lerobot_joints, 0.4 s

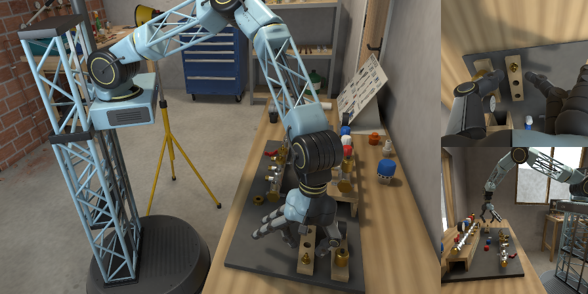R joints 26 63 -41 83 48 52 133, 551 -598 100, 0 0 -100, -83 56 0, 43, tips 0 -34 176, 30 125 156, 0 32 178, -30 123 159. Torso joints 584. Base. Camera 303 -1137 733, 8 86 -51, 99 -13 -7
{"j1.pos": 26.0, "j2.pos": 63.4, "j3.pos": -40.7, "j4.pos": 82.9, "j5.pos": 47.7, "j6.pos": 52.0, "j7.pos": 133.0, "grip.pos": 28, "thumb_x.pos": 0.0, "thumb_y.pos": -33.9, "thumb_z.pos": 176.2, "index_x.pos": 30.3, "index_y.pos": 125.2, "index_z.pos": 156.4, "middle_x.pos": 0.0, "middle_y.pos": 31.9, "middle_z.pos": 178.2, "ring_x.pos": -30.3, "ring_y.pos": 122.7, "ring_z.pos": 158.8, "t1.pos": 584.4, "forward.pos": 0.0, "left.pos": 0.0, "turn_left.pos": 0.0}

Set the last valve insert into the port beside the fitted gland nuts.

{"j1.pos": 26.1, "j2.pos": 63.9, "j3.pos": -40.4, "j4.pos": 82.8, "j5.pos": 48.0, "j6.pos": 51.5, "j7.pos": 132.9, "grip.pos": 24, "thumb_x.pos": 0.0, "thumb_y.pos": -29.9, "thumb_z.pos": 176.2, "index_x.pos": 30.3, "index_y.pos": 126.0, "index_z.pos": 155.9, "middle_x.pos": 0.0, "middle_y.pos": 28.4, "middle_z.pos": 178.2, "ring_x.pos": -30.3, "ring_y.pos": 125.4, "ring_z.pos": 156.2, "t1.pos": 584.3, "forward.pos": 0.1, "left.pos": 0.0, "turn_left.pos": 0.0}
